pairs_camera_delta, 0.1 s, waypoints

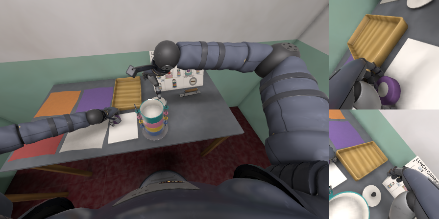R -58 -103 509, 1 58 82, -50 -71 50, 96, tips 15 -23 117, 21 117 118, 4 118 118, -13 117 115, -28 113 96. L -323 63 727, -13 56 82, -14 80 -58, 50, tips 15 -3 124, 15 -91 125, 6 -43 74, -10 -40 66, -21 -40 59. Base. Head -9 54. Camera 657, 0 -58 -81

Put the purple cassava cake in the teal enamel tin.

R: position x=+6 y=-31 z=+21 rotation rx=-0.1 ry=-7.9 rz=-10.3 thumb thumb_x=+0 thumb_y=+3 thumb_z=+1 index index_x=+0 index_y=-6 index_z=+4 middle middle_x=+0 middle_y=-6 middle_z=+4 ring ring_x=+0 ring_y=-5 ring_z=+3 little little_x=+0 little_y=-4 little_z=+3 | L: position x=+0 y=-1 z=-1 grip=+1 thumb thumb_x=+0 thumb_y=+0 thumb_z=+0 index index_x=+0 index_y=+0 index_z=+0 middle middle_x=+0 middle_y=+0 middle_z=+0 ring ring_x=+0 ring_y=+0 ring_z=+0 little little_x=+0 little_y=+0 little_z=+0 | base forward=+0 left=+0 turn_left=+0.1 | head pan=+0.0 tilt=-0.1
